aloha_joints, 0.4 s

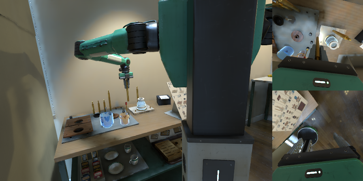R joints 123 69 -106 116 -74 98 -134, 479 -368 472, 0 0 -100, 0 -100 0, 110. L joints 88 67 -102 98 87 -76 62, 564 441 233, 0 0 -100, 51 -86 0, 15. Torso joints 744. Base. Camera -578 164 461, 96 17 -22, 16 -98 -7
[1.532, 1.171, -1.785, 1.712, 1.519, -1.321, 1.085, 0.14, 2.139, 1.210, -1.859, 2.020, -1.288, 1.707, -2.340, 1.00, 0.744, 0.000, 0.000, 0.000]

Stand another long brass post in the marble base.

[1.558, 1.151, -1.776, 1.855, 1.505, -1.367, 1.257, 0.00, 2.139, 1.210, -1.858, 2.020, -1.288, 1.707, -2.340, 1.00, 0.744, 0.000, 0.000, 0.000]
